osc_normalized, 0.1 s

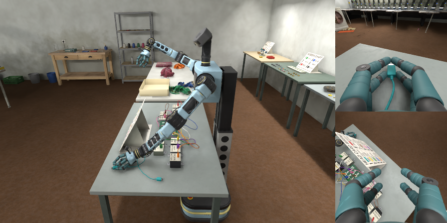R 569 -362 503, 40 40 -82, 71 -71 0, 40, tips 19 -28 131, 19 28 131, -19 28 131, -19 -28 131. L 641 396 27, 88 32 -34, 34 -94 0, 0, tips 19 7 130, 19 -8 130, -19 -15 132, -19 17 132. Base. Camera 247 1416 888, 5 -90 -43, -100 -4 -2

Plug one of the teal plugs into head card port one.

[0.002, 0.003, 0.000, 0.000, 0.000, 0.000, 0.28, 0.000, 0.000, 0.000, 0.000, 0.000, 0.000, 0.000, 0.000, 0.000, 0.000, 0.000, 0.000, 0.002, 0.000, 0.041, 0.000, 0.000, 0.000, 0.92, 0.000, 0.000, 0.000, 0.000, 0.000, 0.000, 0.000, 0.000, 0.000, 0.000, -0.007, 0.003, 0.000, 0.000, 0.000]
